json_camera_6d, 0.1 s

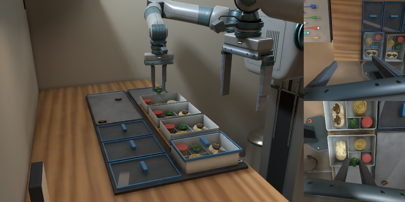R 32 -60 1420, 1 93 36, -99 6 -11, 35. L 241 -8 811, 2 93 36, -44 -31 84, 128. Base. Camera 1399, -2 -93 -35
{"right": {"position": [0.032, -0.060, 1.420], "rotation": [0.124, 0.352, -0.928, -0.992, 0.057, -0.111], "gripper": 0.035}, "left": {"position": [0.241, -0.008, 0.811], "rotation": [-0.898, 0.171, -0.405, -0.439, -0.314, 0.842], "gripper": 0.128}, "base": [0.000, 0.000, 0.000]}

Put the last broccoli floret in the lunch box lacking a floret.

{"right": {"position": [0.032, -0.049, 1.424], "rotation": [0.125, 0.351, -0.928, -0.992, 0.057, -0.112], "gripper": 0.034}, "left": {"position": [0.241, -0.008, 0.811], "rotation": [-0.898, 0.171, -0.405, -0.439, -0.314, 0.842], "gripper": 0.128}, "base": [0.000, 0.000, 0.000]}
